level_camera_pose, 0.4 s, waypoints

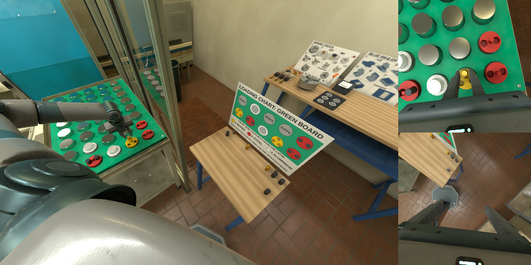R 444 279 24, 0 100 0, 91 0 -42, 128. L -451 680 547, -14 96 22, 84 0 55, 28. Base. Head 25 50. Camera 764, 0 77 64, 100 0 0
R611570256500600500591500458128 L387670387486596522584500555028 B500500500 E500500

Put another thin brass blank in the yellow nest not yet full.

L403663377488596524589499545028
